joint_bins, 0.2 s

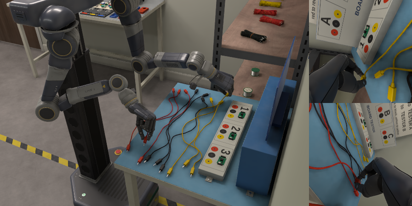R joints -34 -20 1 121 -38 -71 12, 366 -179 55, 16 -48 -86, 97 24 5, 0, tips 14 36 124, 16 57 126, 7 44 63, -9 41 57, -22 41 51. L joints 2 16 -8 87 -22 -59 -10, 568 251 41, 14 49 -86, -98 18 -5, 0, tips 15 -37 125, 16 -58 126, 7 -44 64, -10 -41 57, -21 -41 52. Torso joints 613. Base. Camera 850 -964 896, -39 70 -59, 89 45 -5

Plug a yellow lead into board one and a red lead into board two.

136 150 135 127 155 124 124 0 128 128 128 128 129 128 128 129 128 127 129 127 128 128 128 132 134 135 138 155 116 127 0 128 128 128 128 128 128 128 127 128 128 127 128 128 128 128 128 128 128 128
